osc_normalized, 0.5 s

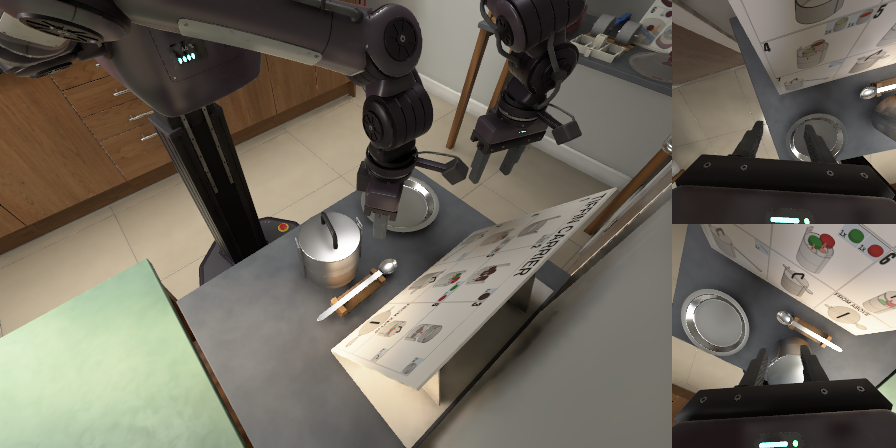R 540 31 176, -2 4 -100, 46 -89 -5, 46. L 619 256 180, 0 0 -100, -47 -88 0, 58. Camera 734 -273 612, -44 43 -78, 72 69 -3

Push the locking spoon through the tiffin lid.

[0.112, 0.078, -0.225, 0.033, 0.020, 0.554, 0.17, 0.000, 0.000, 0.000, 0.000, 0.000, 0.000, -0.05]
